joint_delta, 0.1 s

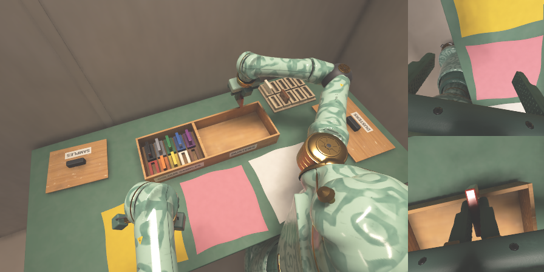R joints 102 114 -81 119 118 -114 108, 301 -588 147, 9 -23 -97, -91 -41 1, 12. L joints 134 4 -102 81 156 -105 106, 474 -32 256, 0 0 -100, 0 -100 0, 110. Torso joints 246. Base. Camera 356 78 870, 8 -54 -84, -99 -9 -4

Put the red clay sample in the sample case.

R492414500511508479605497 L495500499501495504499500 T503 B500500500
